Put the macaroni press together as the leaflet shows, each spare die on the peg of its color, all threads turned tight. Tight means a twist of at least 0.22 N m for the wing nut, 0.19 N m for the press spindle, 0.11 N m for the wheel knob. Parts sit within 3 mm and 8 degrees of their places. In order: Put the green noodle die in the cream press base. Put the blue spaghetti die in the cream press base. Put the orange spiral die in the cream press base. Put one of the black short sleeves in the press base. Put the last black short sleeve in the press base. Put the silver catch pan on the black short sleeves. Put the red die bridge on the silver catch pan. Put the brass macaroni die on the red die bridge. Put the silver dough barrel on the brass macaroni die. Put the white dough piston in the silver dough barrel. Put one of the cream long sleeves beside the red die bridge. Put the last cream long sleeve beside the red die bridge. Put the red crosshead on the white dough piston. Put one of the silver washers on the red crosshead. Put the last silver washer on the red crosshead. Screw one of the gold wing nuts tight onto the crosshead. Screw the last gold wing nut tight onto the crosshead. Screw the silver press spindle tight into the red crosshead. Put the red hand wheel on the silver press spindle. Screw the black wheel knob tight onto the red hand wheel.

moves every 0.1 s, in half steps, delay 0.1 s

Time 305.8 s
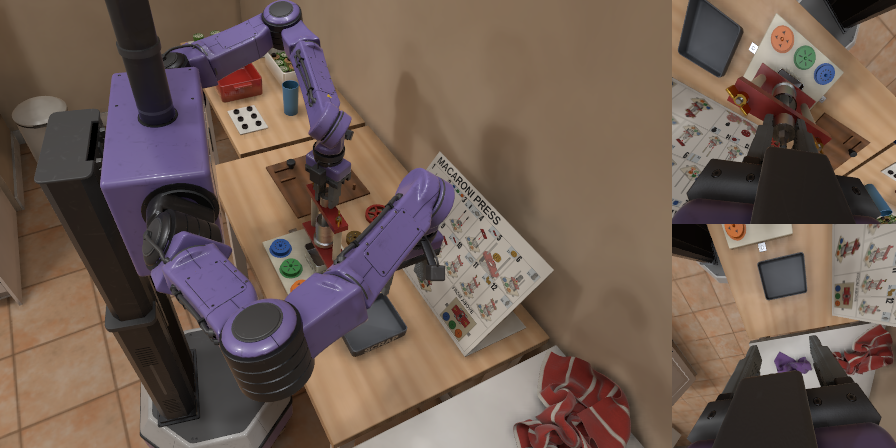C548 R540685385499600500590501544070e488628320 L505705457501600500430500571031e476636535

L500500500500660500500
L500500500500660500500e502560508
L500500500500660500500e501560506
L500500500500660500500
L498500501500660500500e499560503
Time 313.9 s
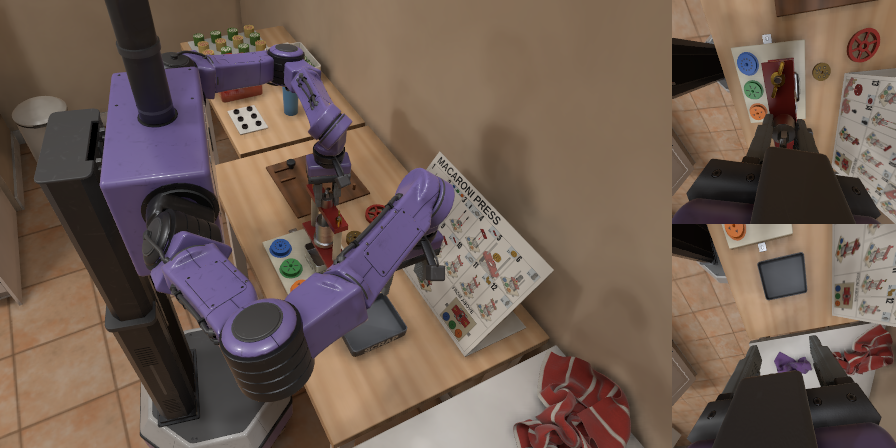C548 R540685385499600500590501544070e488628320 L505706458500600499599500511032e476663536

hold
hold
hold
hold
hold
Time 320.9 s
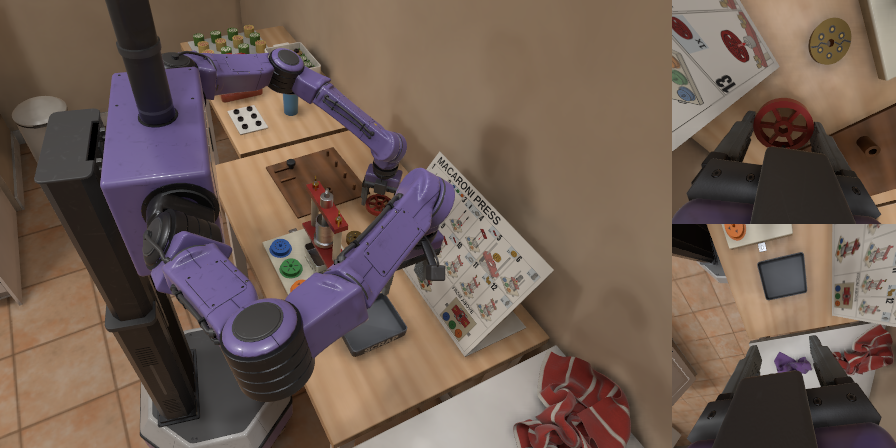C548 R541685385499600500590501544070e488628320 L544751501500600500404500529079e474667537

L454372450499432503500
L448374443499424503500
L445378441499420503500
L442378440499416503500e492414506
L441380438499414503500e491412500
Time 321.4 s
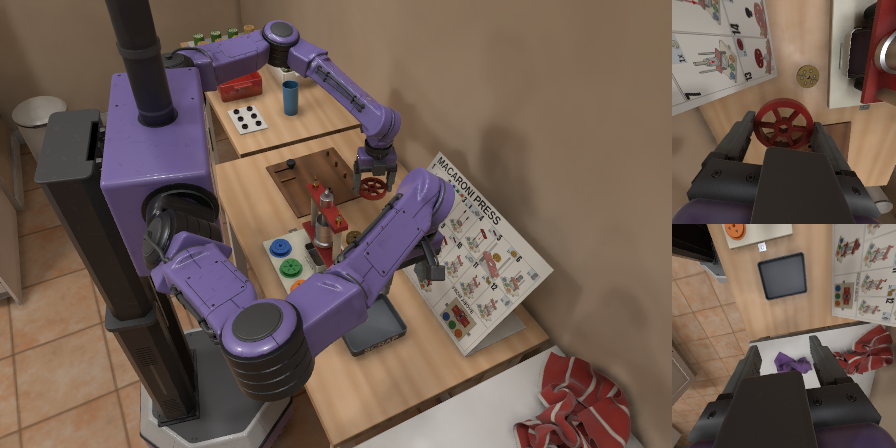C548 R540685385499600500590501544070e488628320 L535724491500600500402500482079e472651543

L439380434501410502500e492412493
L438384431501406502500e491408487
L434388428501402502500
L432394425498398501500
L428398422498394501500e482394464
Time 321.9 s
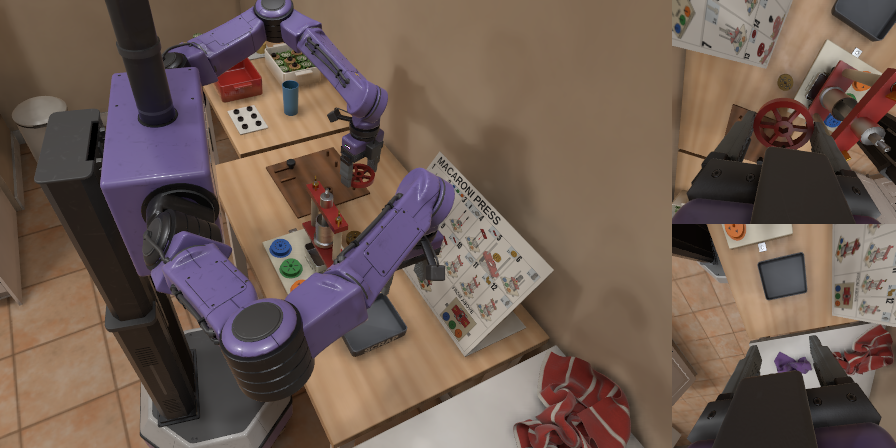C548 R540685385499600500590501544070e488628320 L524702478500600500430500429079e470634542

L427404419498392501500e480394456
L425412419499390503500e476398449
L428444422499394503500e481410445
L434480428501402502500e486428446
L452522446500428500500
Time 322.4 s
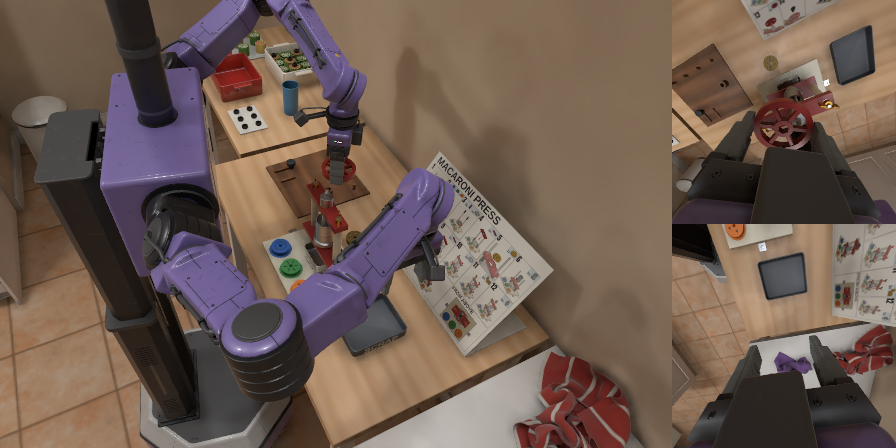C548 R540685385499600500590501544070e488628320 L510686463500600500493500400079e467614534

L470548468500456500500
L486546487
hold
hold
hold
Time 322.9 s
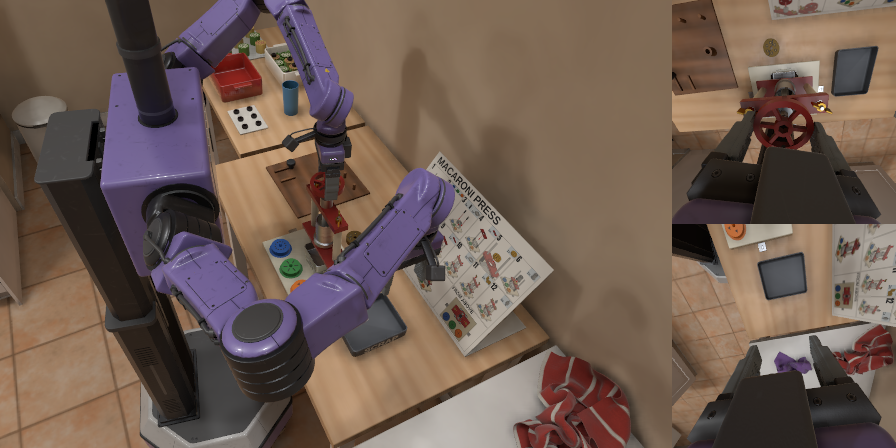C548 R541685385499600500590501544070e488628320 L505693458500600500518500402079e467610527

hold
hold
hold
hold
hold
hold
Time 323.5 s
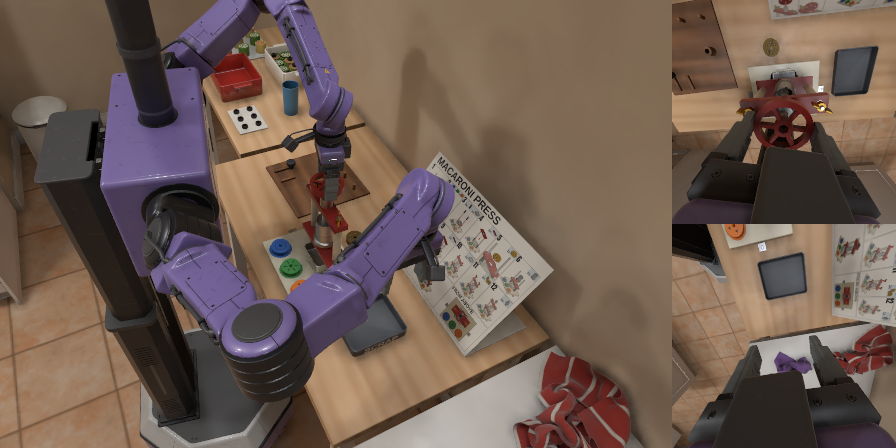C548 R540685385499600500590501544070e488628320 L505693458500600500518500402079e467610528

hold
L502502499
L503504501
L503508501
L502508499500502500500
L500510500
L499512498
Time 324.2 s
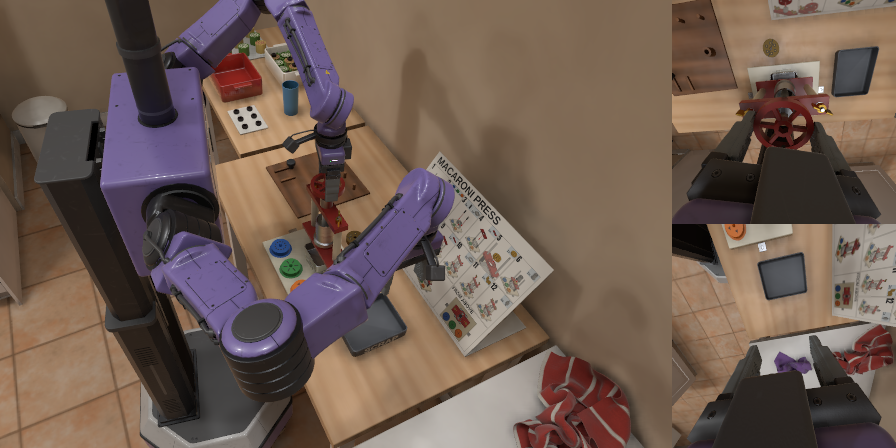C548 R540685385499600500590501544070e488628320 L506694458500600500518500402079e468610527

L500512500
L500514500
L500514500
L500514500
L498514501
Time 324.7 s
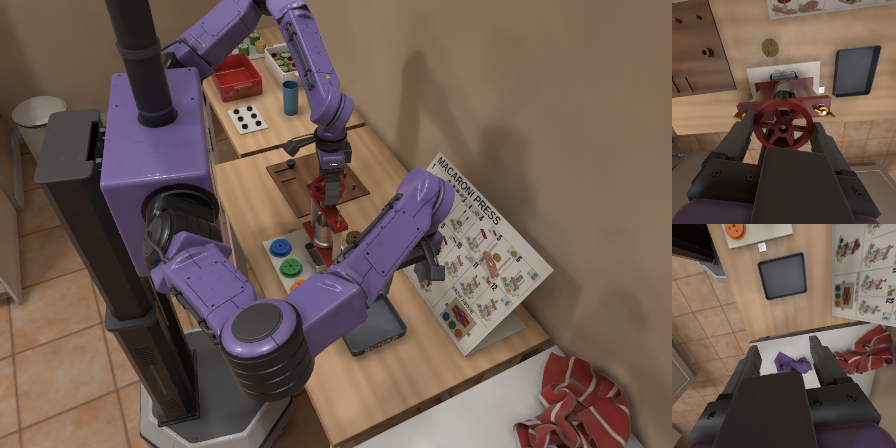C548 R540685385499600500590501544070e488628320 L506696458500600500517500402079e469611527

L498514501e506512504
L498514501
L500514500
L500514500
L500512500
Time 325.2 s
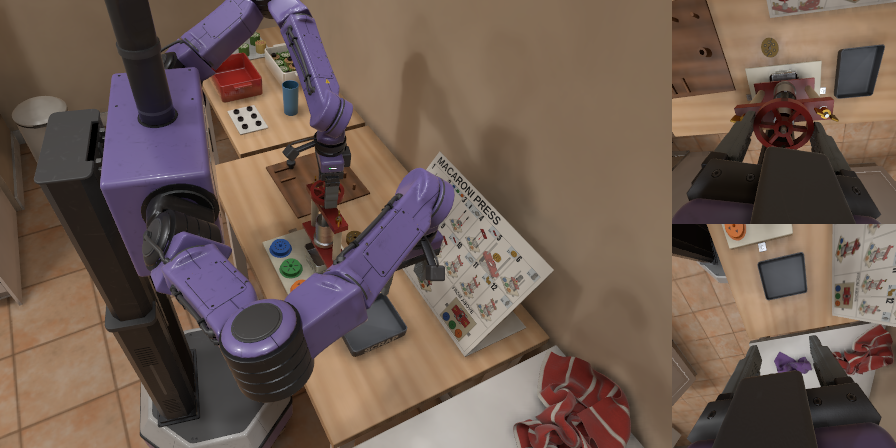C548 R540685385499600500590501544070e488628320 L505699458500600500517500402079e470613527

L500508500
hold
L500502500
hold
hold
L500502500500500500511
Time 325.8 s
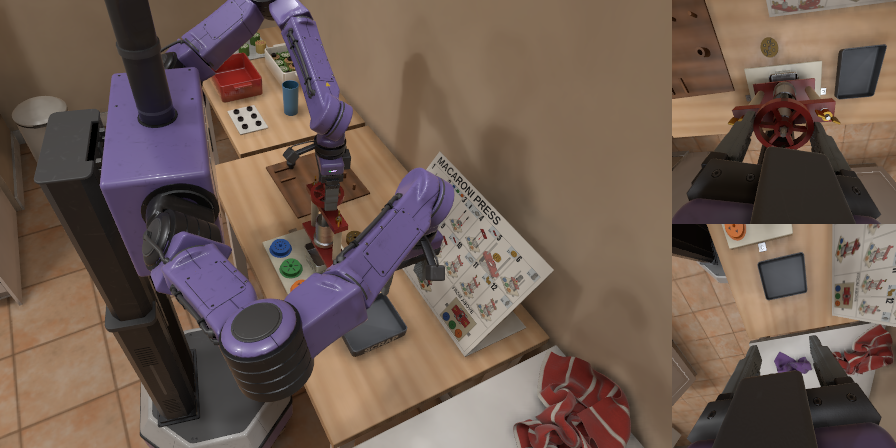C548 R540685385499600500590501544070e488628320 L506701458500600500517500402079e470614527

hold
hold
hold
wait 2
L499470503
L497442511
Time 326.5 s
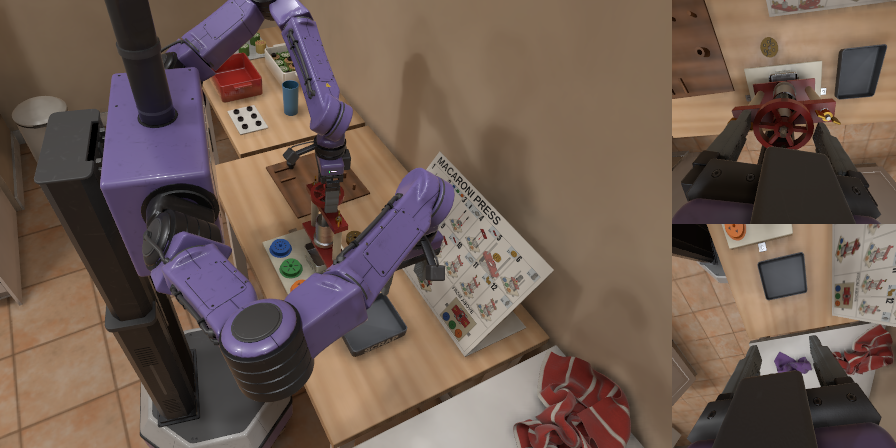C548 R540685385499600500590501544070e488628320 L506701457500600500517500402090e471614527

L489426539500502500500e452476543
L476432575500506500500e434488572
L465458610500508500500e419508600
L459482634500510500500e406522611
L455504645501512502500e398538613
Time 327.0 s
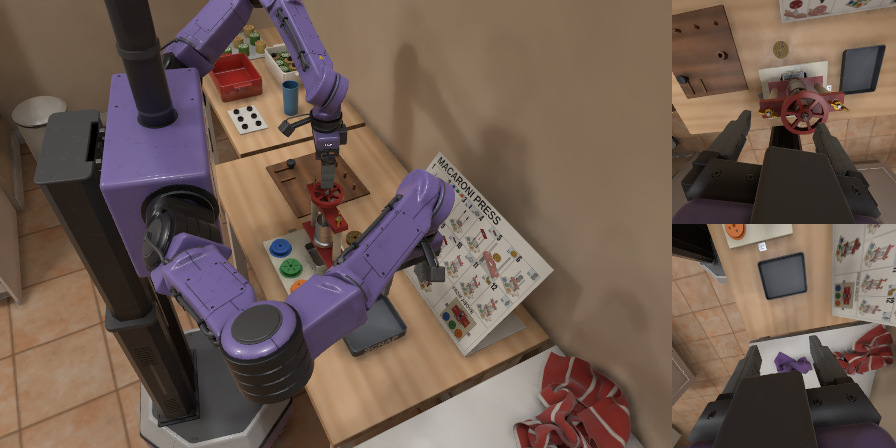C548 R540685385499600500590501544070e488628320 L503690466501600500515500401090e462611536

L456514646501512502500e391552608
L454526643501512502500e388566601
L455536640501512502500e385578591
L456548637501510502500e386588579
L457562635501510502460e385598566
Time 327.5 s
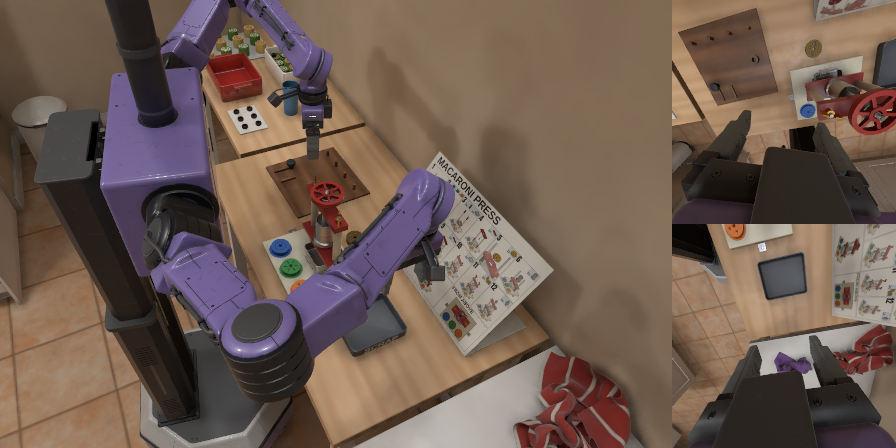C548 R540685385499600500590501544070e488628320 L494693496501600499507499400090e441621556

L459576629501510502460e389602550
L461586621503510501460e393604537
L463596616503510501489
L465602610503508501500
L465608608503508501500
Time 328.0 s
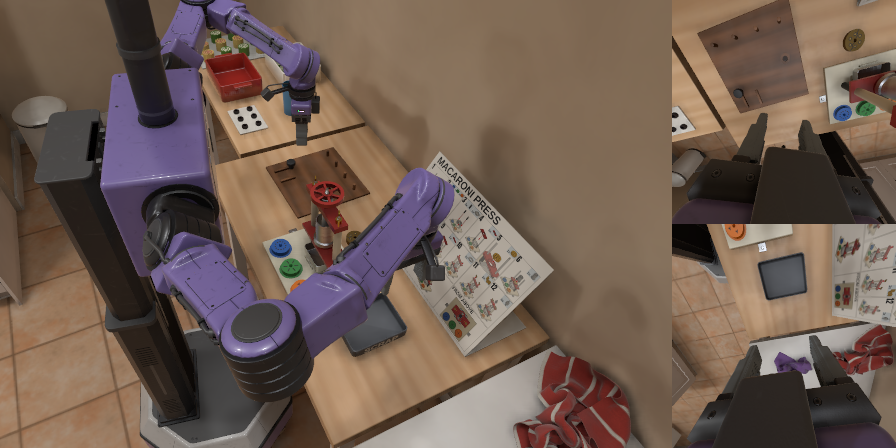C548 R540685385499600500590501544070e488628320 L487708520500600499500499400046e419640567

L465610606503508501500
L465610606503508501500
L466610605503508501500e433554487
L466612601503508501500e449536488
L470612594
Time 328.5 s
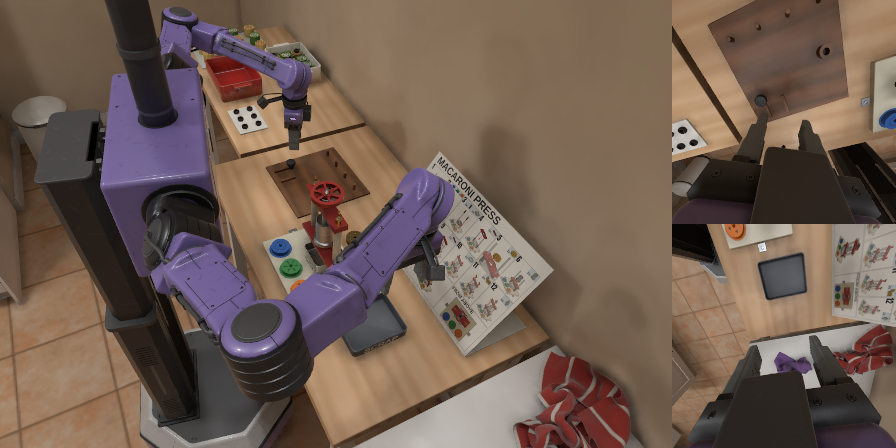C548 R540684385499600500590501544070e488628320 L481728540500600499495499400046e403656566

L476608571500506500500
L485596546
L491566522
L496536509
L499514503502500499500
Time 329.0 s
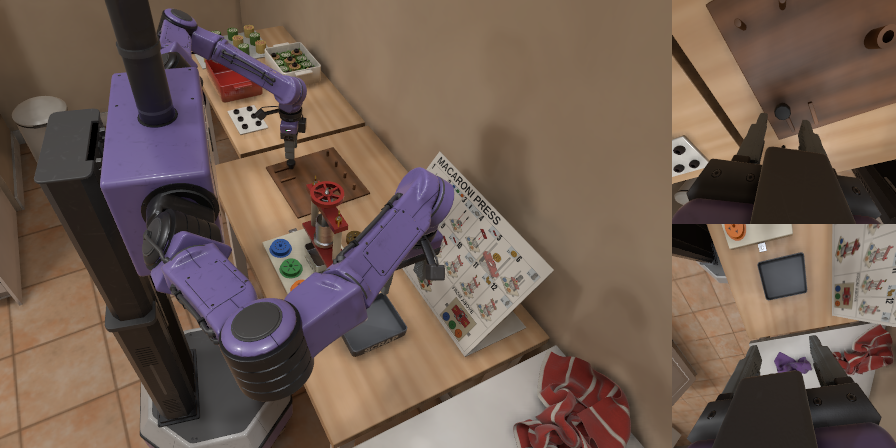C548 R540685385499600500590501544070e488628320 L477746551500600499492499400046e402657566

hold
L500500500
hold
hold
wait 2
L500522500
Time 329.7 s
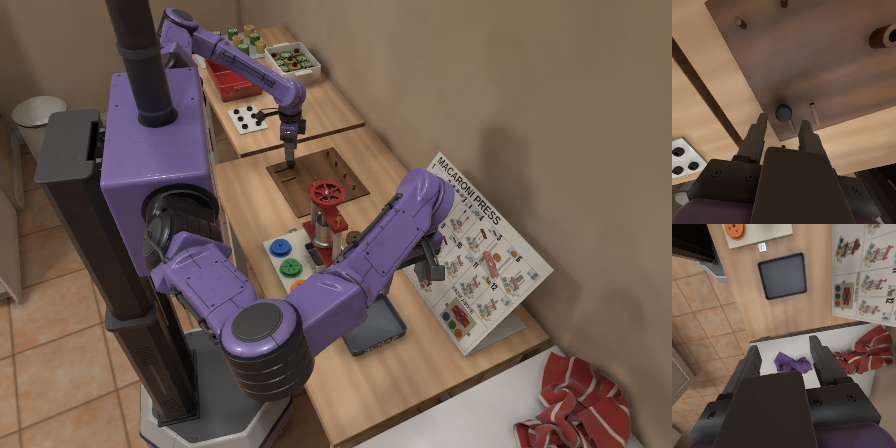C548 R540685385499600500590501544070e488628320 L477747551500600500492500400046e402657566

L498544501
L498554501503500501500
L498550501
L500540500
L499534498
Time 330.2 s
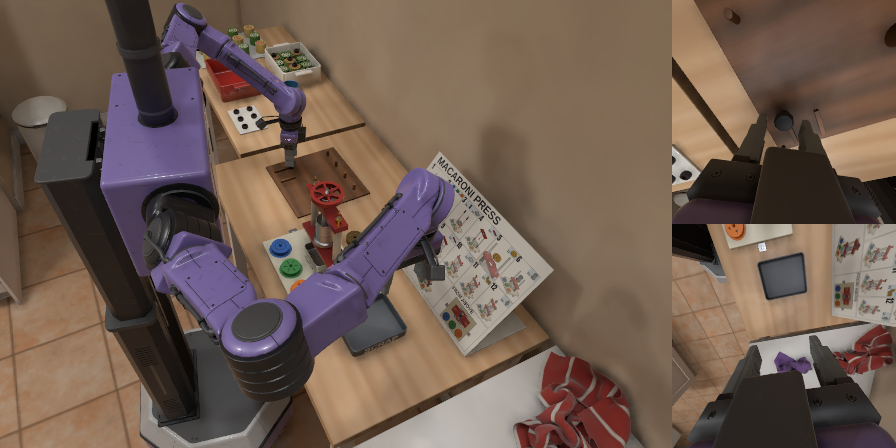C548 R540685385499600500590501544070e488628320 L477755551500600500492500400046e407654567

L499522498
hold
hold
hold
L500500500500500500460
L500500500500500500460
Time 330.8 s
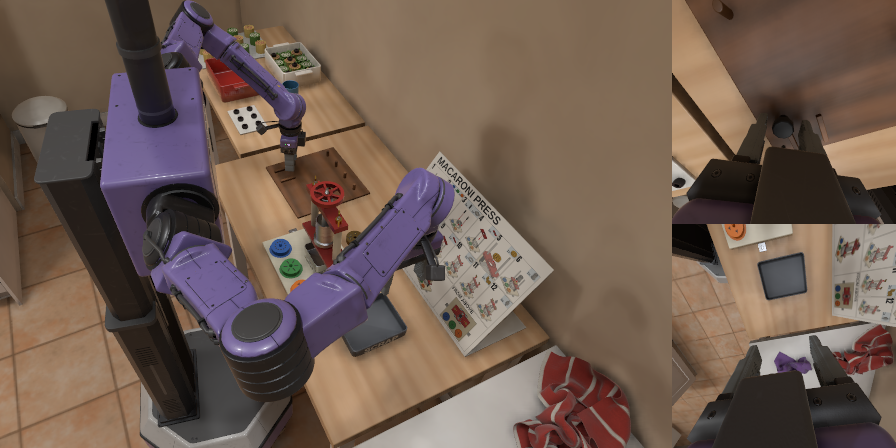C548 R540685385499600500590501544070e488628320 L477758551500600501492501400046e412653567

L500500500500500500460
L500500500500500500490
L500500500500500500490
L500500500500500500490
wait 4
L502472495500496500500
L505442484500490500500
L514412457500480500500
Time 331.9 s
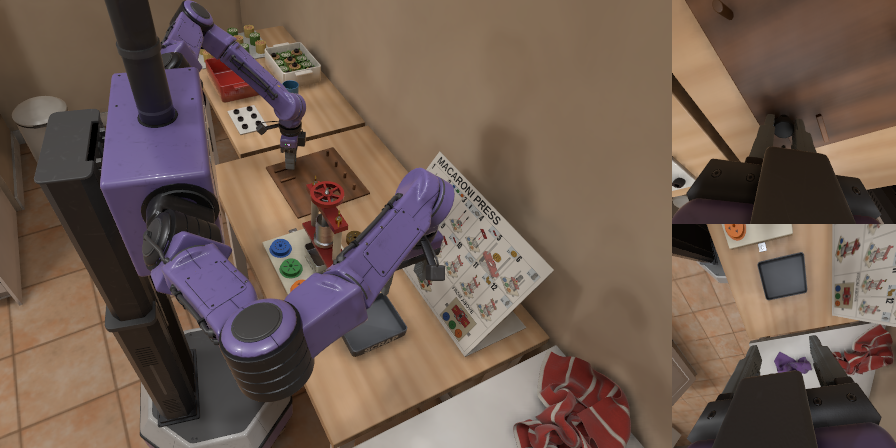C548 R540685385499600500590501544070e488628320 L477758551500600501492501400028e412653567

L520396434500468500500
L526390415500460500500
L528388407498456501500
L529386404498456501500
L529386404498456501500
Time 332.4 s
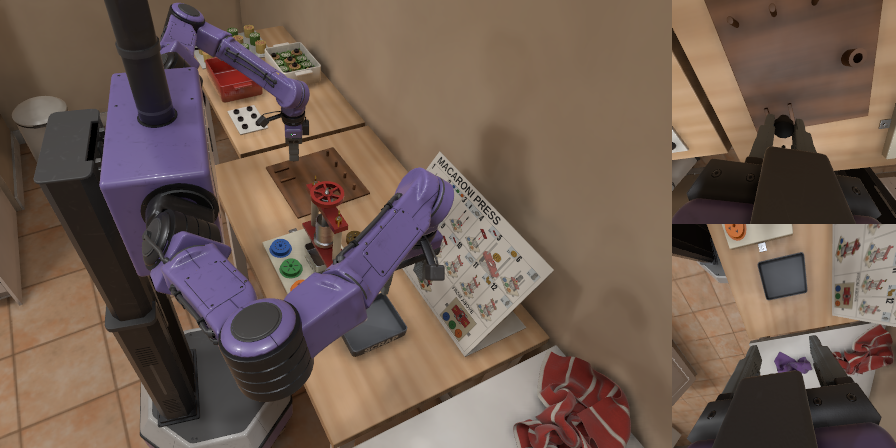C548 R540685385499600500590501544070e488628320 L480739539500600501512501401028e407653567

L527386403498454501500
L527386403500454500500
L528390402500452500500
L529394399501452502500
L532400396498450501500
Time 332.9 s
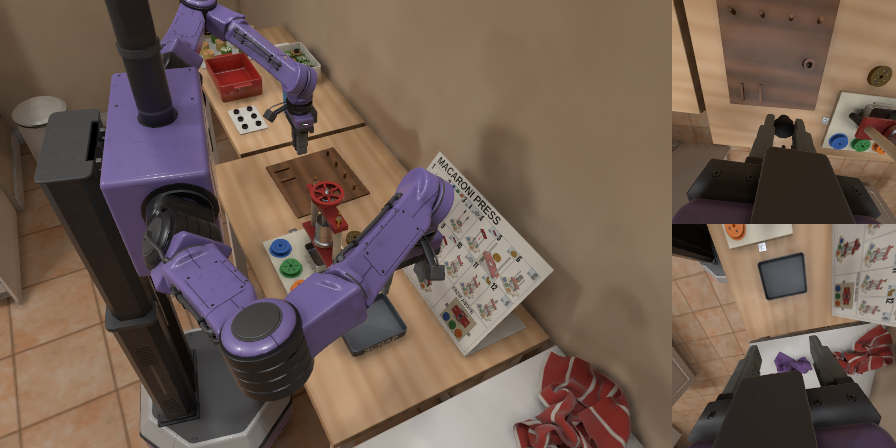C548 R540685385499600500590501544070e488628320 L486717521500600501541500409028e419642567

L532408391498450501500e590398456
L533420389498448501500e589402445
L532430387498448501500e588408435
L534442386498446501500e586412427
L534450386497446499500e580418419
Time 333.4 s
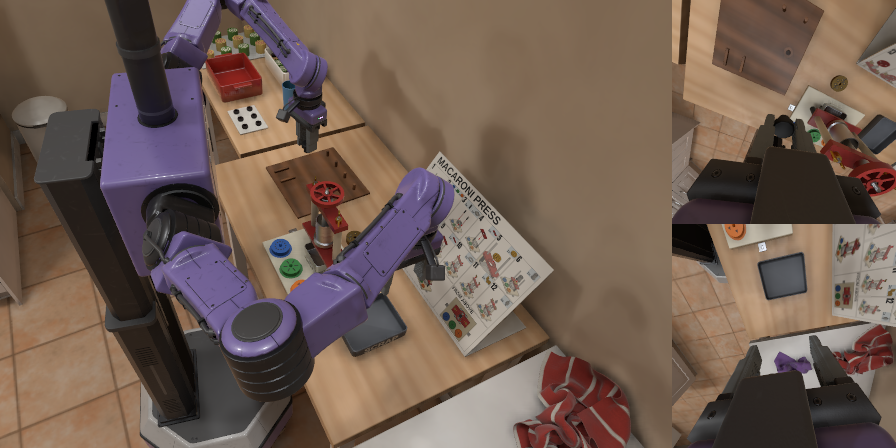C548 R540685385499600500590501544070e488628320 L491701503499600501566501425028e436622558

L536460387497446499500e577426413
L536466387497448499500e571434407
L536470387497448499500e567442403
L534472386499448498500e560448397
L534474386499446498500e546442384
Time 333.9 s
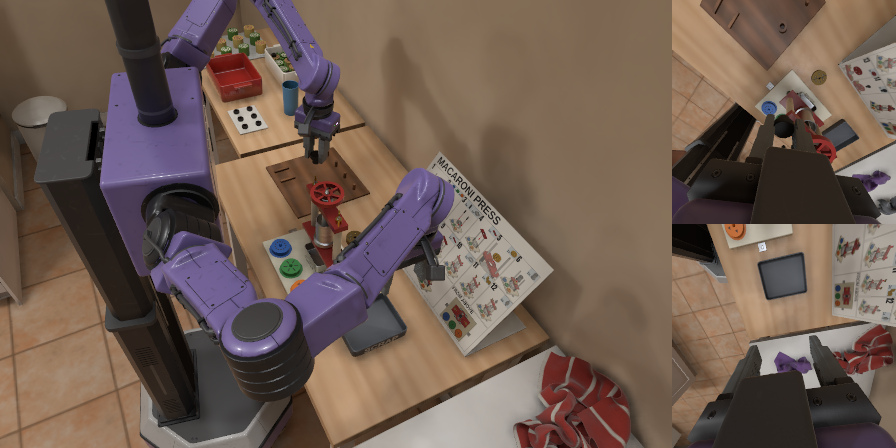C548 R540685385499600500590501544070e488628320 L498692480499600500590501456028e451607542

L533478389499448498500e533438373
L530490406497456499500e520442377
L523504427497466499500e513456394
L516510456e507474431
hold
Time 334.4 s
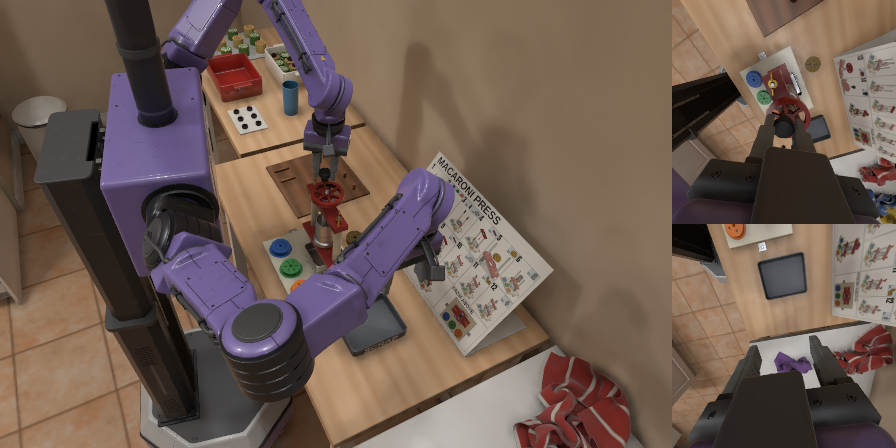C548 R540685385499600500590501544070e488628320 L504689460499600500599501486028e458596519

L506504495499496498500
hold
hold
hold
hold
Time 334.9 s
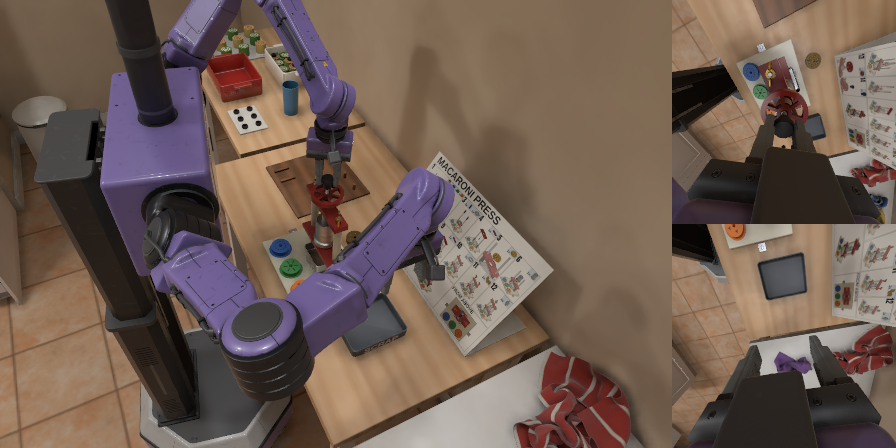C548 R540685385499600500590501544070e488628320 L505690458499600499600501491028e458594514

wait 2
L498500501
L498502501
L499506498
L500508500
L500510500e501498488
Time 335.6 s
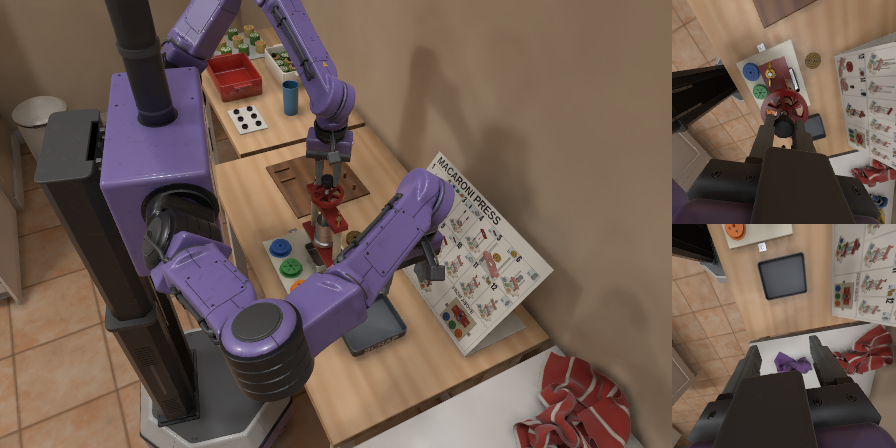C548 R540685385499600500590501544070e488628320 L505690458499600500600501491028e458594514

L500512500e496494484
L500514500e496492479
L499514498
L500514500
L500510500
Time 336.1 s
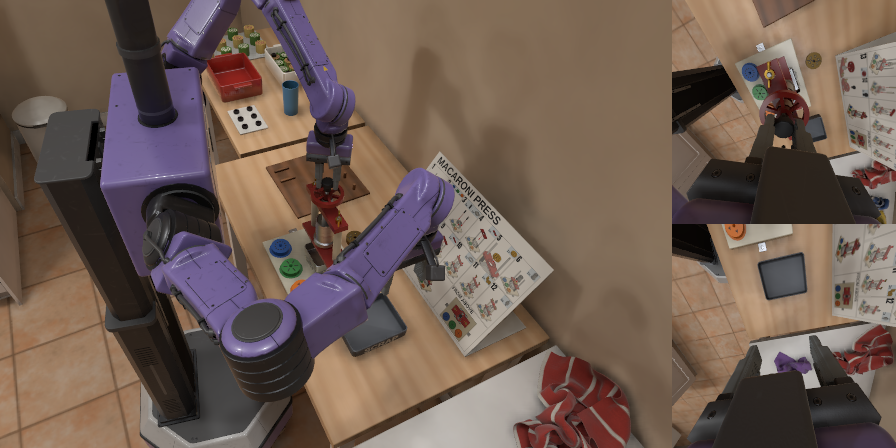C548 R540685385499600500590501544070e488628320 L505692457499600500600501491028e458594512

hold
hold
hold
L500502500500548500500
L500502500500596500500e525534544
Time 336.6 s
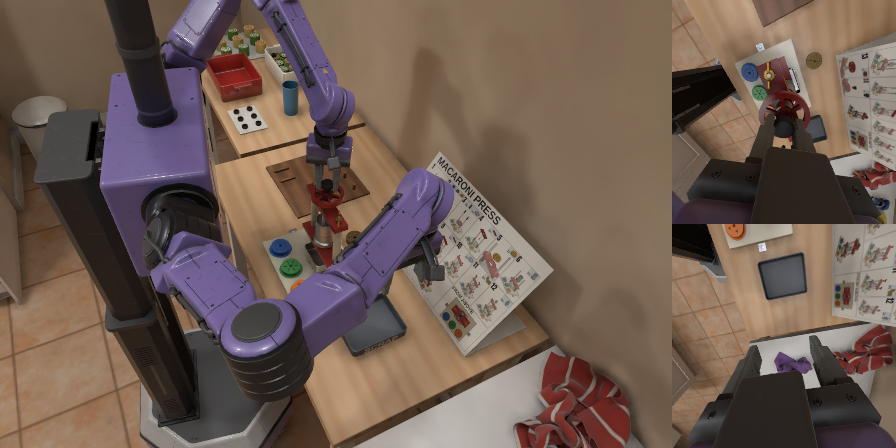C548 R540685385499600500590501544070e488628320 L505693457499600500600501491028e459594511

L500502500500638500500
L500504500498656501500e539562568
L500504500498662501500e538568566
L500504500498664501500
L500504500498664501500e536574556
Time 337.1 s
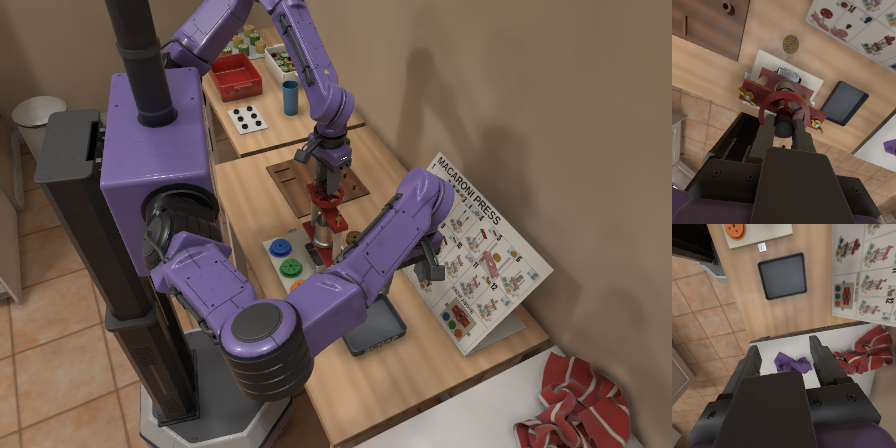C548 R540685385499600500590501544070e488628320 L505693457499600500555501417028e464602520

L500504500498664501500
L500504500500664500500e531576547
L500504500498664501500
L500504500500664500500e525576536
L500504500498664501500
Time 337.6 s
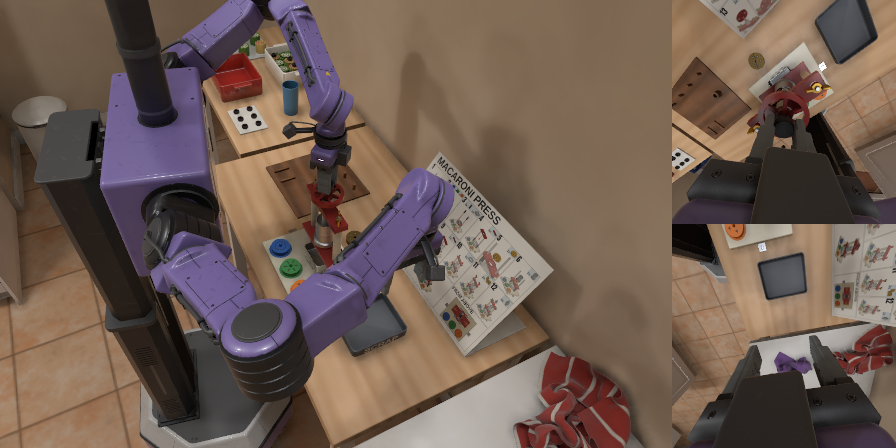C548 R540685385499600500590501544070e488628320 L505693457500600501453501412028e470615529

L500504500497664499500e520576530
L500504500498664501500
L500504500498664501500e518576522
L500504500500664500500
L500504500500664500500e514576515
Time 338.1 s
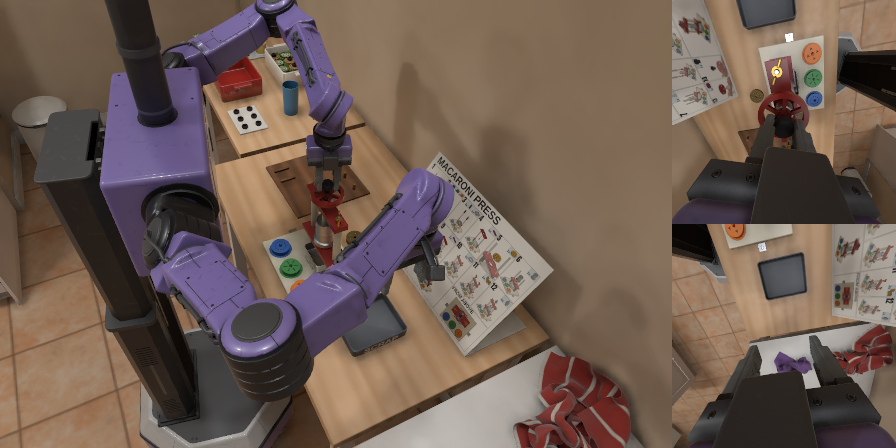C548 R540684385499600500590501544070e488628320 L505693458500600500400500500028e474628534

L500504500498666501500
L500504500498666501500e510574511
L500504500498664501500e510576506
L500504500500664500500
L500504500499664498500e507574501
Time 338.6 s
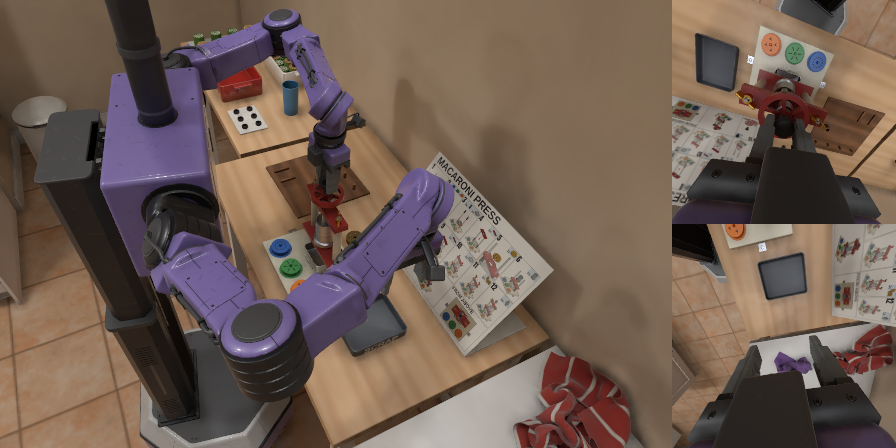C548 R540685385499600500590501544070e488628320 L505694457500600499453501588028e476641537

L500504500499664498500e505574497
L500504500500664500500
L500504500500664500500e504574491
L500504500500666500500
L500504500498666501500e502576483
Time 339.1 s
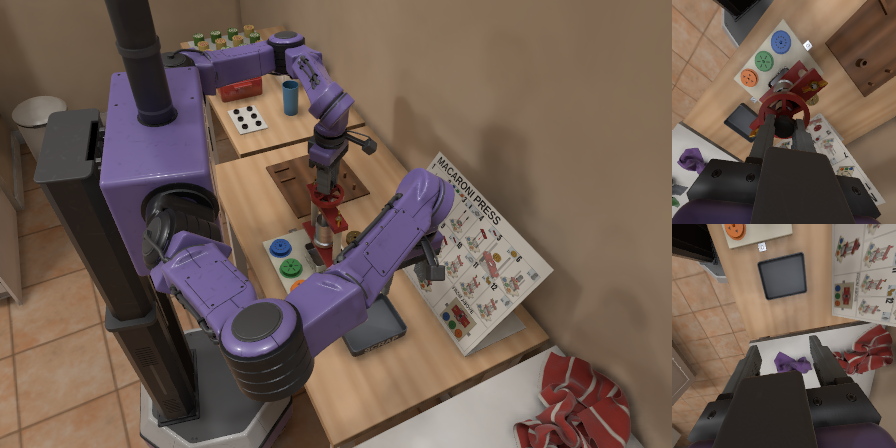C548 R540684385499600500590500544070e488627320 L505694457500600499547501588028e478654536

L500504500498666501500
L500504500498664501500e500574478
L500504500497664499500
L500504500498664501500
L500504500498656501500
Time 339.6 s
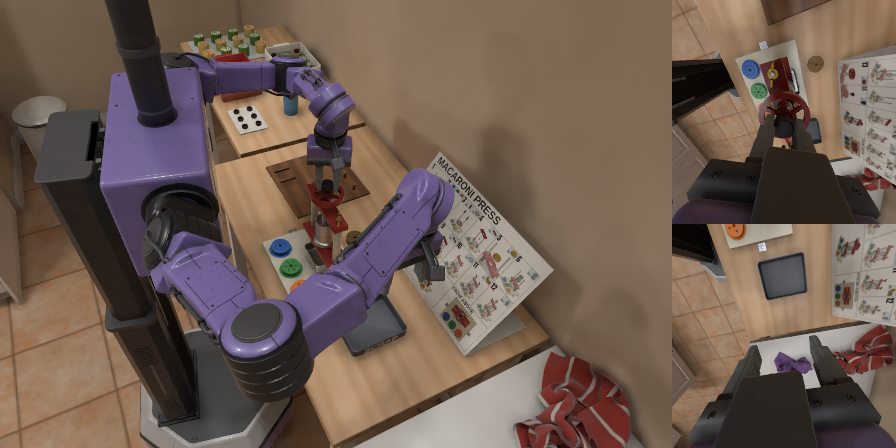C548 R540685385499600500590501544070e488628320 L505694457499600500600501500028e478666532

L500504500500616500500
L500504500500570500500
hold
hold
hold
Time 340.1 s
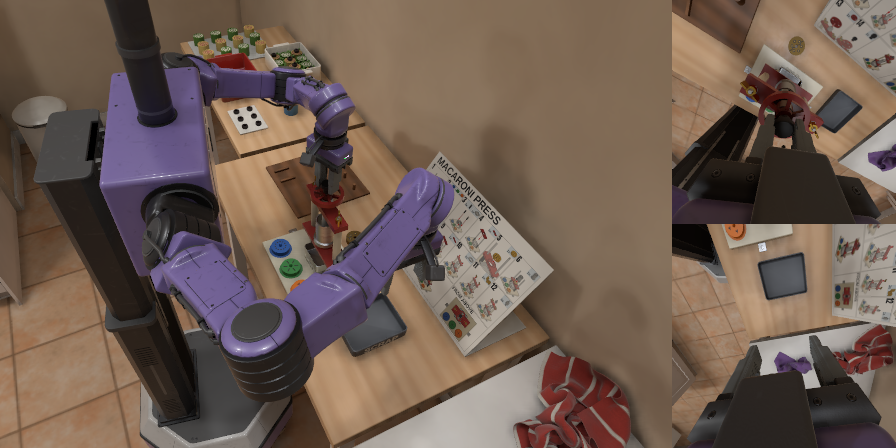C548 R540685385499600500590501544070e488628320 L505694457499600500575501434028e478673529

hold
L500500500
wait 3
L500502500500452500511
L500502500500404500500
L500502500500360500500e500456522
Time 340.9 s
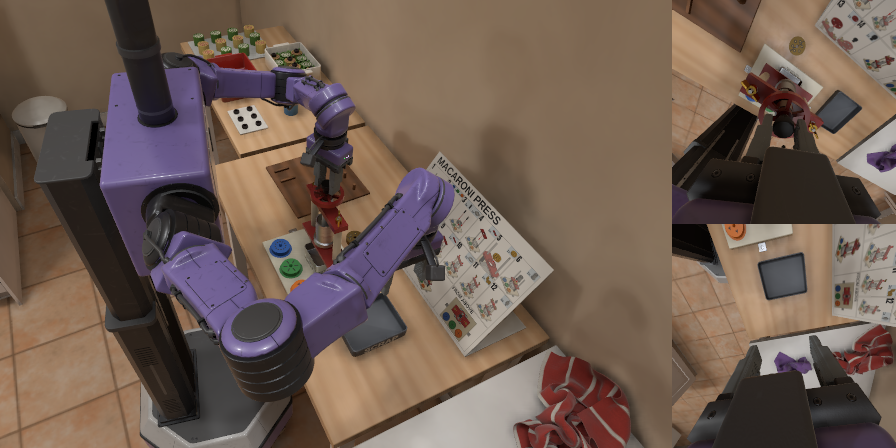C548 R540685385499600500590501544070e488628320 L505694457499600500580501440039e478672529

L500502500500344500500
L500500500500338500500
L500500500500338500500e499440521
L500500500500336500500
L500500500500338500500e496440518
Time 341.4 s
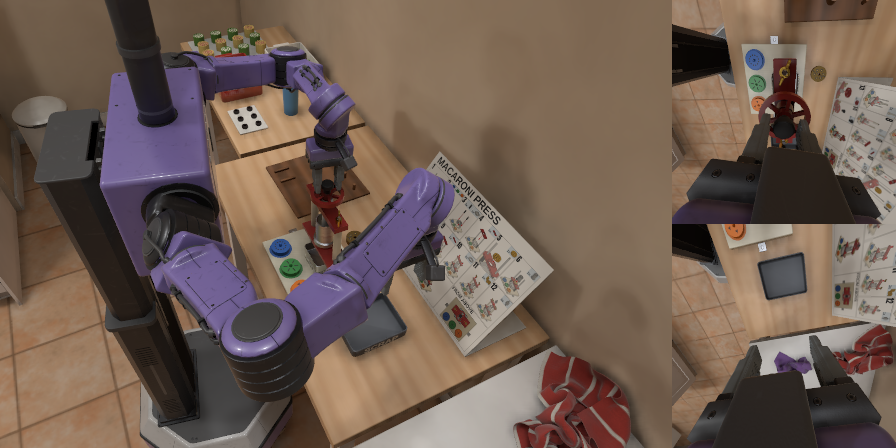C548 R540685385499600500590501544070e488628320 L505694457499600500593501538039e478662533

L501498502500336500500
L501498502500338500500e492436515
L500498500500336500500
L500500500500338500500e491438509
L500500500500336500500
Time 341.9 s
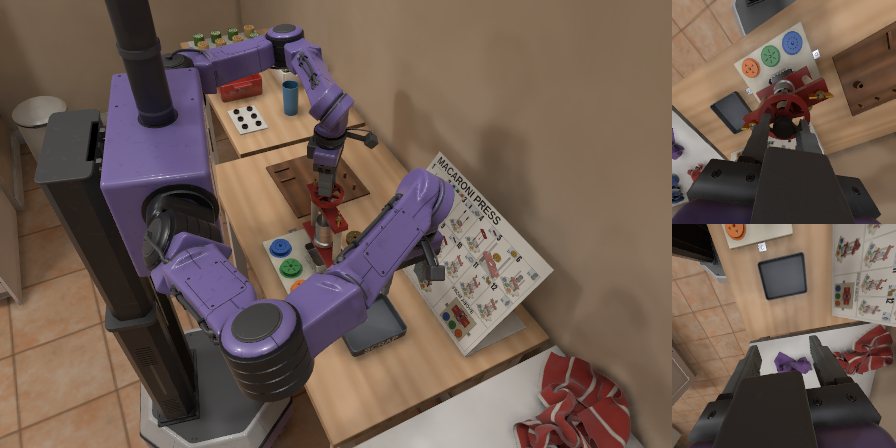C548 R540685385499600500590501544070e488628320 L505694457500600499510501599039e477649536

L500500500500336500500e491438500
L500500500500336500500
L498498501500338500500e488434495
L498498501500338500500e488434490
L500498500500338500500
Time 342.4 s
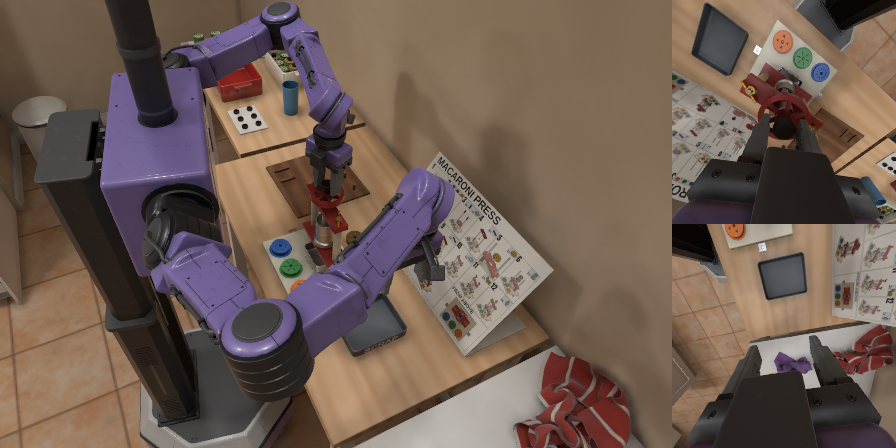C548 R540685385499600500590501544070e488628320 L505694457501600500417501555039e475636536

L500500500501336502500e487434484
L500500500501336502500
L500500500501336502500e485436479
L500500500500336500500
L500498500500336500500e480436474
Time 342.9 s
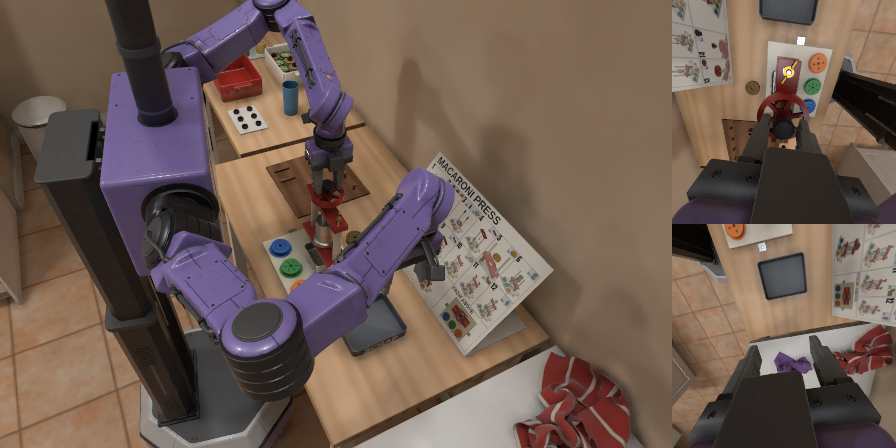C548 R540685385499600500590501544070e488628320 L505694457500600501412500452039e473623533

L500498500500336500500
L500498500500338500500e475434465
L500500500500338500500
L500500500500338500500e471436456
L500500500500336500500
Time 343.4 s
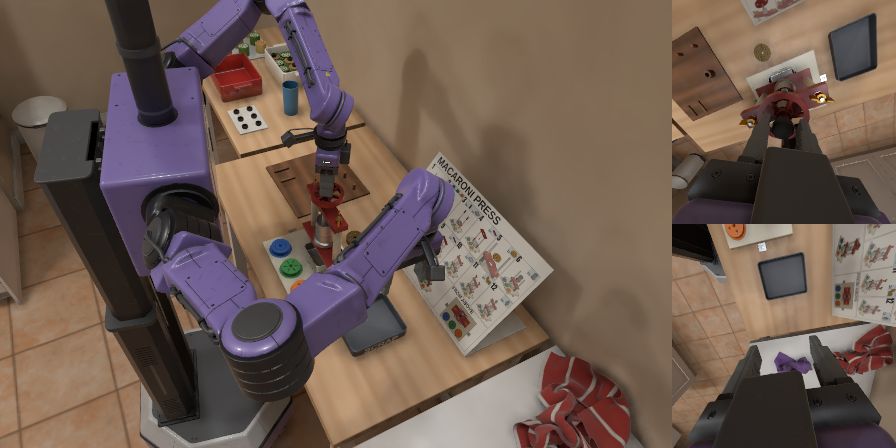C548 R540685385499600500590501544070e488628320 L505694457499600500501500400039e468610527

L500498500500336500500e466438448
L501498502500336500500
L500498500500336500500e464442438
L501500502500338500500
L500500500500338500500
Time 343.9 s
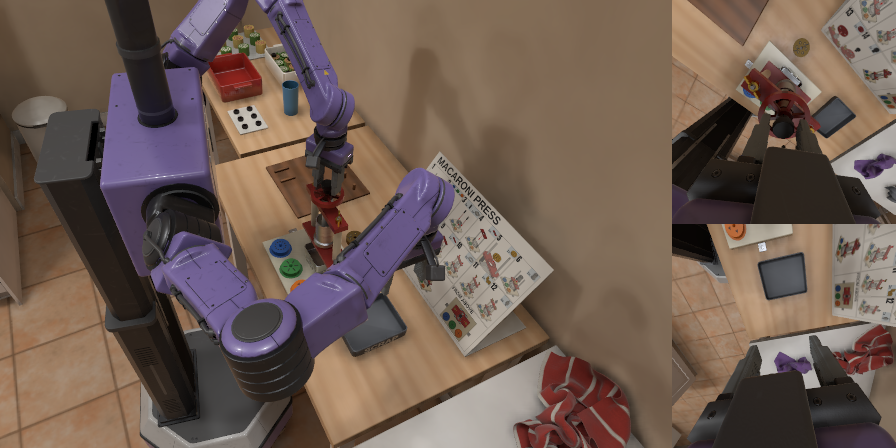C548 R540685385499600500590501544070e488628320 L505694457499600500584501445039e462598516

L500500500500346500500e448444399
L500498500500384500500
L501498502
hold
L501500502500492500500
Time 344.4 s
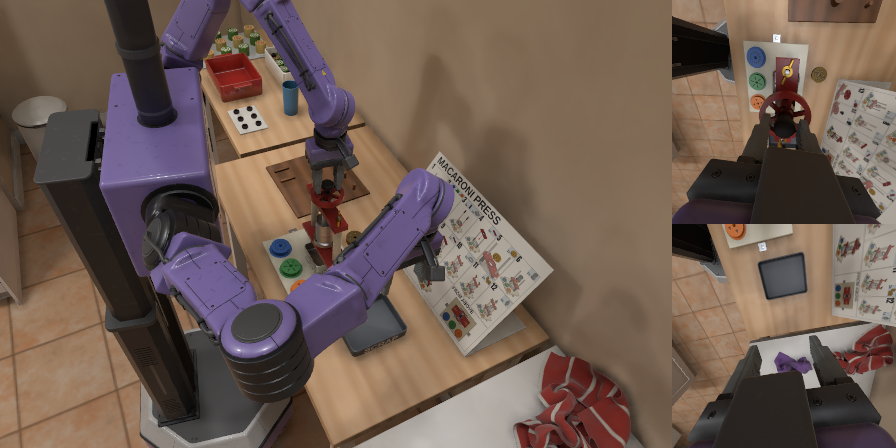C548 R540685385499600500590501544070e488628320 L505694457499600499594501534039e454589501

hold
hold
L499500498500548500485
L499500498500596500500
L498500501500638500500
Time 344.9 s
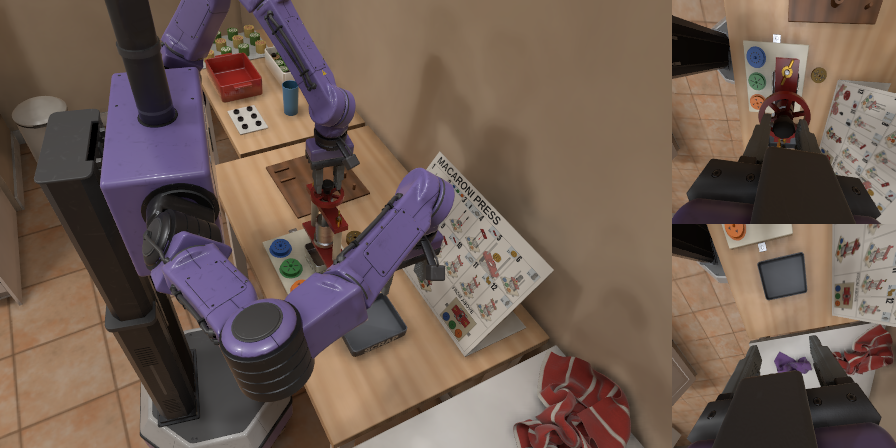C548 R540685385499600500590501544070e488628320 L505694457499600500596501527029e454588500

L498500501498654501500e540542578
L498500501498658501500
L500500500498660501494e544558581
L500500500497660499500
L500500500497660499500e538564570
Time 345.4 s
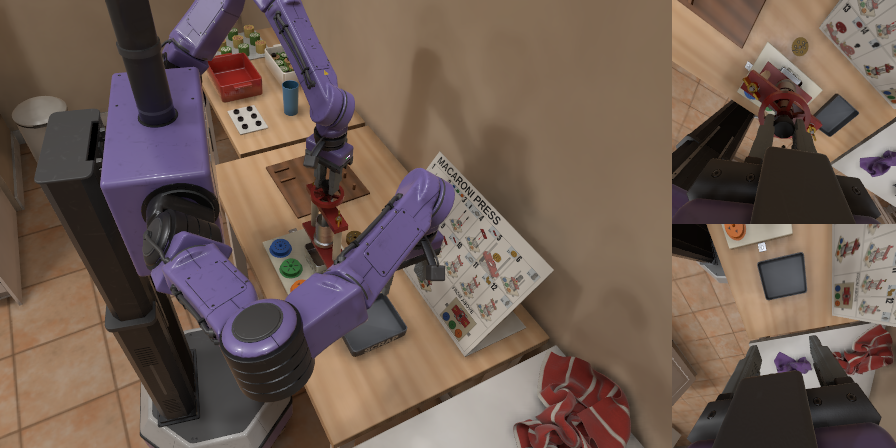C548 R540685385499600500590501544070e488628320 L505694457499600500574501433028e460595513

L500500500497660499500e536566565
L500500500499660498500
L500502500499660498500e532570553
L500502500497660499500
L500502500498660501500e527574544
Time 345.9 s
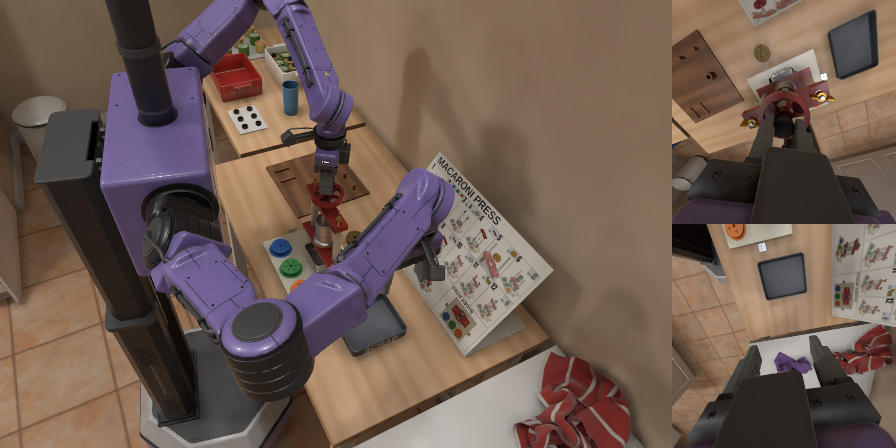C548 R540685385499600500590501544070e488628320 L505694457500600501487501401028e467607525

L500502500498660501500
L500502500498660501500e523574536
L500502500498660501500
L500502500498660501500e521574527
L499502498500662500500
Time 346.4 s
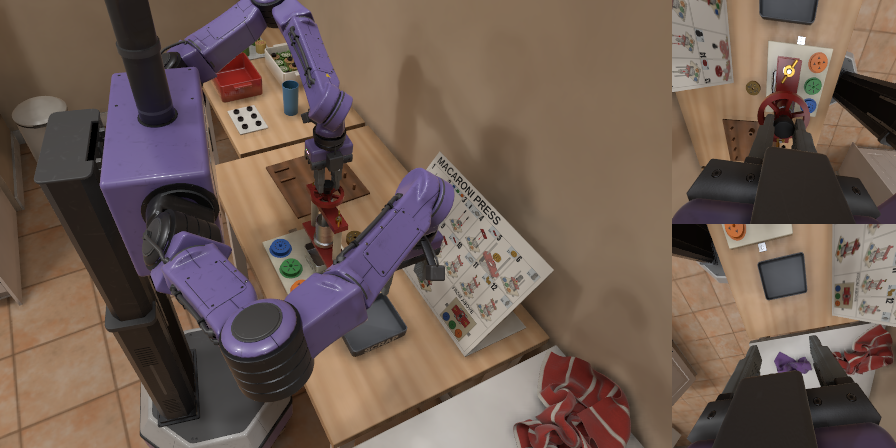C548 R540685385499600500590501544070e488628320 L505694458501600500407501463028e472621532

L499502498500662500500e518574518
L499502498500662500500
L499502498500660500500e514574513
L499502498498660501500
L499502498498660501500e512570505
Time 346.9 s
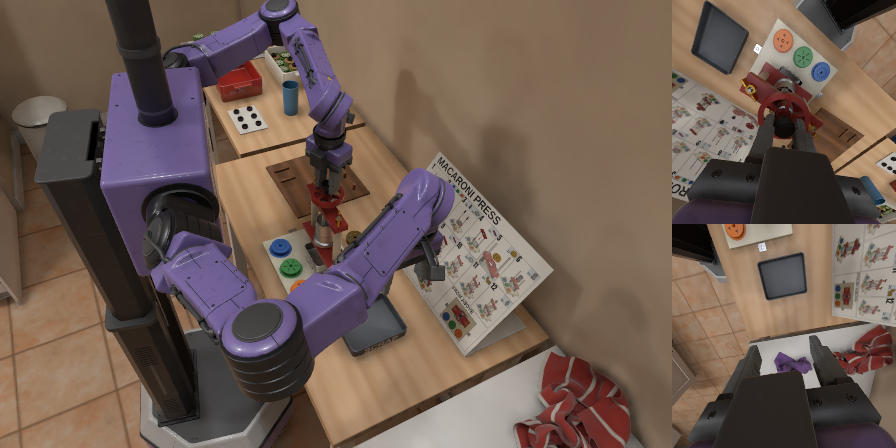C548 R540685385499600500590501544070e488628320 L505694458501600500430501571028e475634536

L499502498500660500500
L497502499500660500500e511572499
L497502499500662500500
L498502501500662500500e508572494
L498502501500662500500
